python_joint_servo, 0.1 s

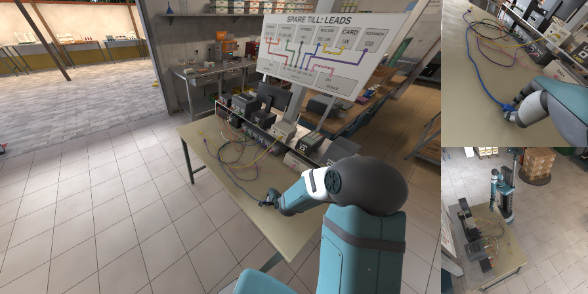R joints -25 34 131 -23 12, 473 215 15, -3 13 -99, 97 26 0, 3, tips 16 34 124, 16 59 125, 6 45 63. Torso joints 657. Base. Head 32 42. Camera 10 218 766, 63 40 -67, 54 -84 0
arm.servo_j([-0.433, 0.587, 2.295, -0.400, 0.218])
arm.gripper.move(0.003)
arm.move_thumb(0.016, 0.034, 0.124)
arm.move_index(0.016, 0.059, 0.125)
arm.move_middle(0.006, 0.045, 0.063)
torso.move(0.657)
base.move(0.000, 0.000, 0.000)
head.move(0.565, 0.734)

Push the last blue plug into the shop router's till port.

arm.servo_j([-0.445, 0.588, 2.272, -0.368, 0.069])
arm.gripper.move(0.000)
arm.move_thumb(0.016, 0.040, 0.123)
arm.move_index(0.017, 0.055, 0.124)
arm.move_middle(0.006, 0.045, 0.065)
